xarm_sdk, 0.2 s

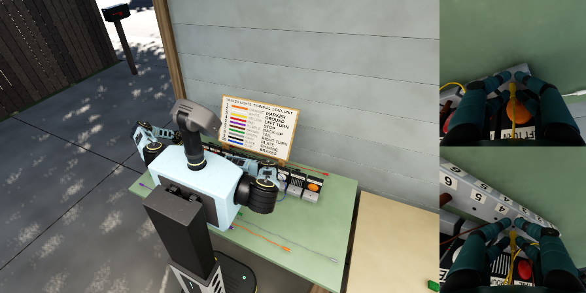R 418 142 67, 29 15 -95, -55 84 -4, 4, tips 19 -10 131, 19 10 131, -19 11 131, -19 -11 131. L 507 471 57, 32 -11 -94, 40 92 3, 4, tips 19 10 131, 19 -10 131, -19 -11 131, -19 11 131. Base. Camera -378 -390 1154, 62 42 -66, 49 -87 -9
right.set_servo_cartesian([418.4, 141.5, 67.1, -177.8, 18.8, -146.2])
right.set_gripper_position(27)
right.move_thumb(18.6, -9.8, 131.3)
right.move_index(18.6, 9.9, 130.8)
right.move_middle(-18.6, 11.2, 131.4)
right.move_ring(-18.6, -11.2, 131.4)
left.set_servo_cartesian([506.7, 471.3, 57.0, 178.4, 19.5, 155.7])
left.set_gripper_position(28)
left.move_thumb(18.6, 9.9, 131.0)
left.move_index(18.6, -9.9, 131.1)
left.move_middle(-18.6, -10.9, 131.3)
left.move_ring(-18.6, 11.3, 131.4)
base.move(0.0, 0.0, 0.0)

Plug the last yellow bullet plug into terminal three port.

right.set_servo_cartesian([419.3, 142.3, 66.6, -177.8, 18.7, -146.2])
right.set_gripper_position(28)
right.move_thumb(18.6, -10.5, 131.1)
right.move_index(18.6, 9.7, 130.5)
right.move_middle(-18.6, -18.8, 114.4)
right.move_ring(-18.6, 19.8, 112.4)
left.set_servo_cartesian([506.1, 471.7, 48.9, 178.5, 18.9, 155.8])
left.move_thumb(18.6, 10.5, 131.7)
left.move_index(18.6, -10.5, 131.1)
left.move_middle(-18.6, 19.1, 113.3)
left.move_ring(-18.6, -17.7, 114.4)
base.move(0.1, -0.1, 0.0)
